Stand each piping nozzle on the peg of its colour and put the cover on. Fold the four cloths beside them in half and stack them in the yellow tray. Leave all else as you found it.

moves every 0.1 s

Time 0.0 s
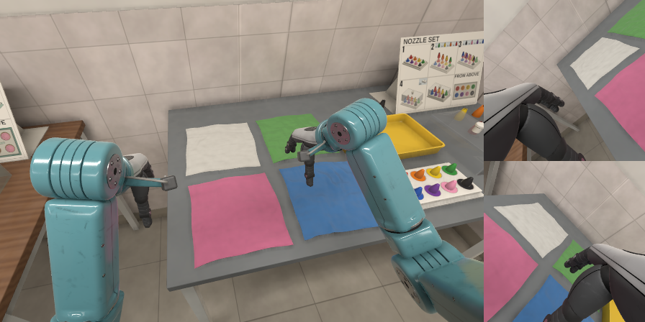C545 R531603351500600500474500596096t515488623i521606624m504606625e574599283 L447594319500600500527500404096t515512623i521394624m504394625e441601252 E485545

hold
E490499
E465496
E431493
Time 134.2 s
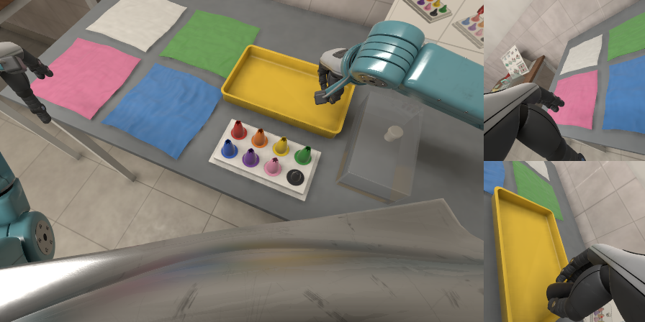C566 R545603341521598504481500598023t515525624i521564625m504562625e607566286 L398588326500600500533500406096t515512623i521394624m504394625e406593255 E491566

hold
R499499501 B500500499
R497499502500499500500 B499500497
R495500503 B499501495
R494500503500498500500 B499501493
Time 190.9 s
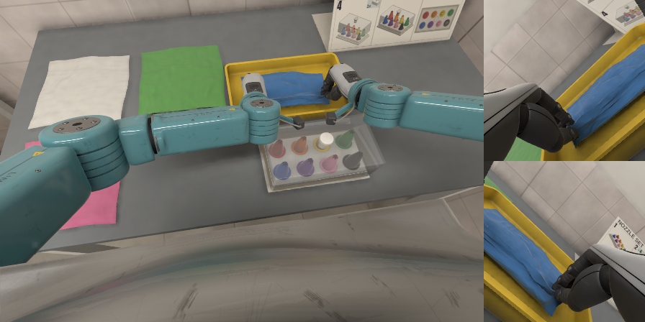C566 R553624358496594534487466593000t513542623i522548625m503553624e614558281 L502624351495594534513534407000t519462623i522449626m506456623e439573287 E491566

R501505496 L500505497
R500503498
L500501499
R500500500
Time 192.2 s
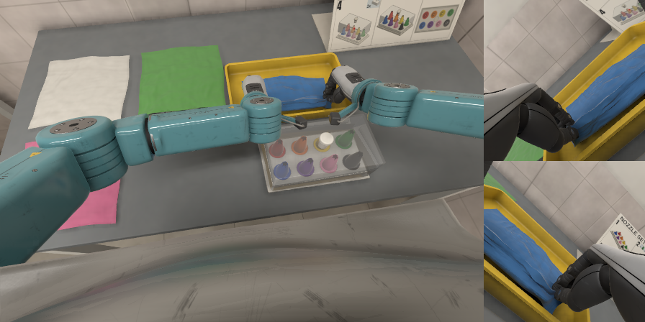C566 R554622354496596527487473595000t513542623i522548625m503553624e616555280 L502622347496596527514527405000t519462623i522449626m506455623e438574287 E491566

R501497493494500499500 L501496493494500500500
R500498494495499499500 L501498494495500500500
R500499496496500499500 L501499496496500499500
R501499498 L501499497
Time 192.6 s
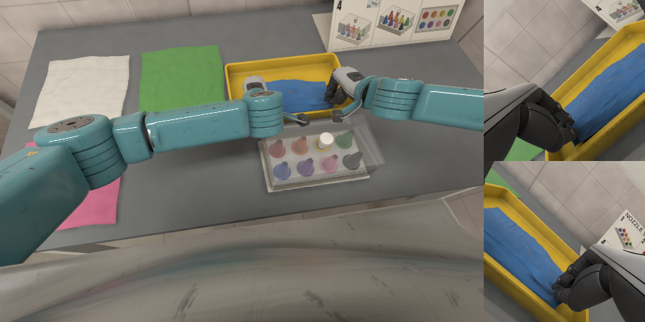C566 R554621351497598520487480597000t513542623i522548625m503553624e617553280 L503621344497598521514521403000t519462623i522449626m506455623e438573287 E491566

R501499499499500500500 L500499499499500500500
hold
L500500500
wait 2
Rt505524488i497481490m501493496 Lt500474488i497520490m498506496
Rt504509496i499496497m501501499 Lt498488495i498506496m498496499
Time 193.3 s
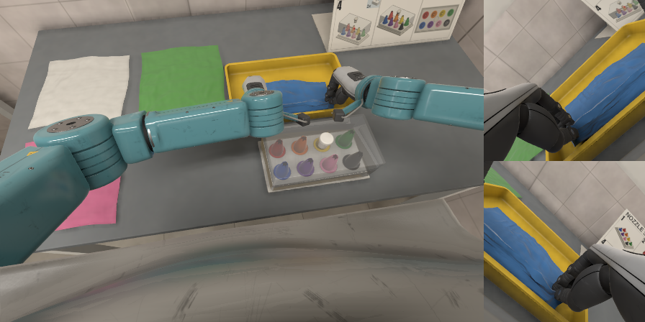C566 R554621351497598520486480597000t513542623i522548625m503553624e617553280 L503621344497598520514520403000t519462623i522449626m507455623e438573287 E491566

Rt503492501i500513502m501509501 Lt496504500i500490500m498484502
Rt502486502i500518501m501512501 Lt496510501i501485500m498484502
Rt504483503i499517500m501511501 Lt496513502i500486499m498480503
Rt501489501i499509499m500506500 Li500491500
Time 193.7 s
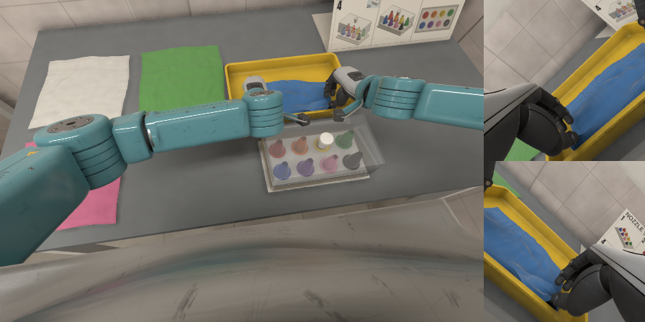C566 R554621351497598520487480597018t515531624i521564626m504565625e617553280 L503621344497598520514520403016t516469624i522436625m505439625e438573287 E491566

Rt500496500i500502499m500501500 Lt499503501i499497500m499494501
Ri500499500 Li500501500m500499500
Lt500499500i500501500
hold
Lm500501500
hold
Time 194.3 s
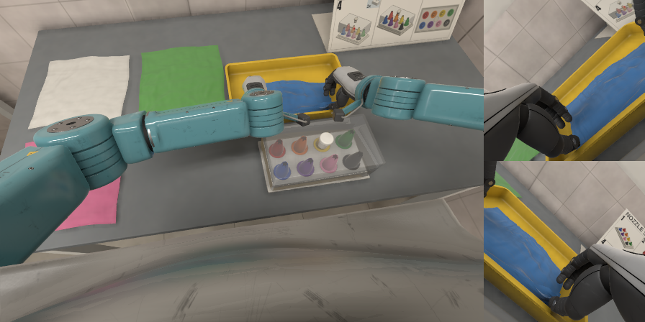C566 R554621351497598520486480597023t515527624i521566625m504566625e617553280 L503621344497598520514520403023t515472625i521434625m504434625e438573287 E491566

hold
Rt500501500
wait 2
R499499504499501500500t500497500i500503500m500503500 L500499505499500500500t500503500i500498500m500498500
R499498509497501500500e496497509 L500498511497500499500m500497500
R498497514495501499500i500502500 L501497518495500499500
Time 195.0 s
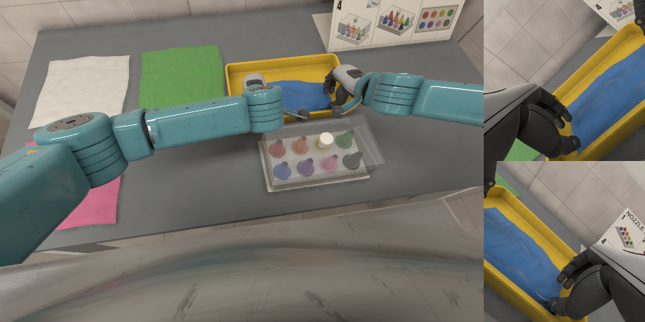C566 R554621353497598518487482598027t515526624i521568625m504568625e616553282 L503621346497598518514518403026t515474625i521433625m504433625e438572288 E491566

R497497517494502499500 L501497521494500499500e508487508
R498499518494502499500 L500499522494500499500e509483509
R498502518494502499500 L500501523494500499500e511482509
R498507517494502499500 L500505522494500499500e513487506
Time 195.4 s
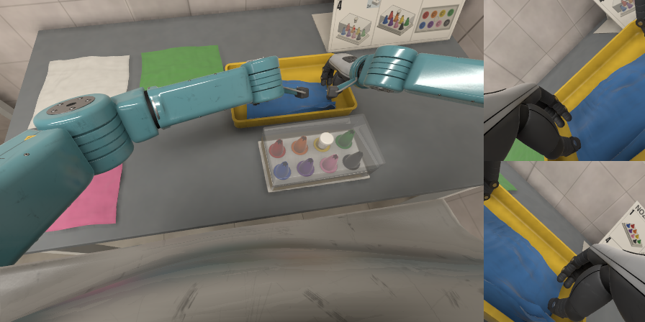C566 R553620360499600509490491599028t515525624i521568625m504569625e611552288 L503620355499600509515509401028t515475625i521432625m504431625e443566291 E491566

R498509515495503500500 L500509521495500499500e516492502
R499510513496502500500 L499510518496500499500
R499509511496502500500 L499509515496500499500
R499507508497501499500 L499507511497500500500
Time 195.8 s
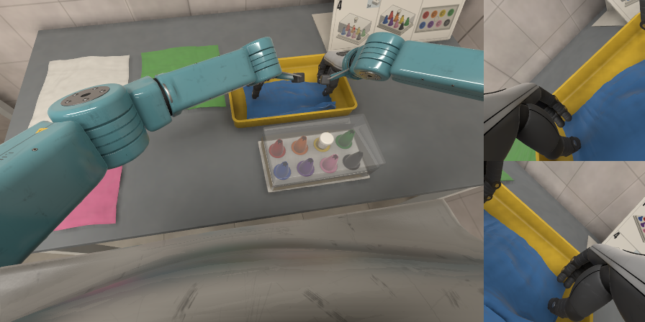C566 R553624365499600503493497600028t515525624i521568625m504569625e606554293 L503624362500600502515502401028t515475625i521432625m504431625e450563292 E491566

R500505505498501499500 L500505508498500500500
R500502503
L500501501
R500500500
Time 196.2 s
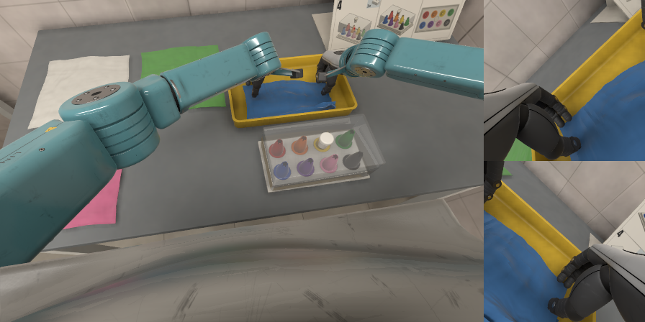C566 R552626367500600500494500600028t515525624i521568625m504569625e605555295 L503626364500600499515499401028t515475625i521432625m504431625e453562291 E491566

hold
hold
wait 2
R500501500 L500502500
R500503500 L500503500
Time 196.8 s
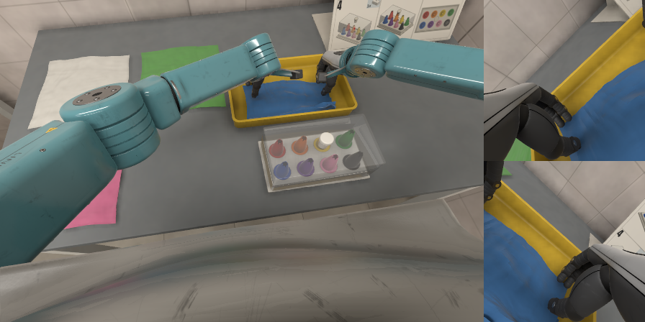C566 R552626367500600500494500600028t515525624i521568625m504569625e605555294 L503626365500600500515500401028t515475625i521432625m504431625e453562291 E491566

R500504500 L500503500
R500503500 L500503500
R500503500 L500503500
R500504500 L500503500
